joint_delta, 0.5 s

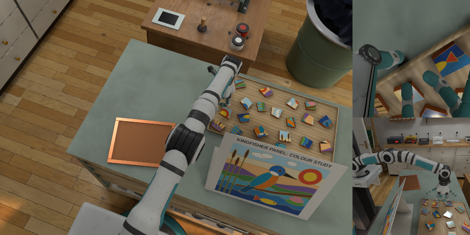R joints 8 68 39 0 72 82, 795 -104 37, 0 0 -100, -1 -100 0, 40, tips 0 -30 147, 112 -36 129, 17 18 144, -22 18 144, -112 -36 129. Torso joints 634. Base. Camera 129 -85 1113, 42 11 -90, 34 -94 4

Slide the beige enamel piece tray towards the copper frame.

R498511501500487502501i500500500m500500500r500499500l500500500 B500500500
